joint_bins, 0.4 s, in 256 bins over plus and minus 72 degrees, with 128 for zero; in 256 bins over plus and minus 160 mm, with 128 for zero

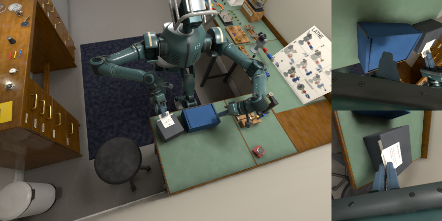R joints 102 68 -88 132 -112 66 -37, 467 -202 95, 68 22 -70, 67 21 71, 4. L joints 96 29 -77 65 -58 92 43, 537 88 123, -17 -56 -81, 6 -82 56, 0. Torso joints 251. Base. Camera 834 -306 897, -43 13 -89, 18 98 6

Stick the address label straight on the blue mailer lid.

132 128 125 128 129 127 128 1 128 128 128 128 128 128 128 0 127 128 128 128
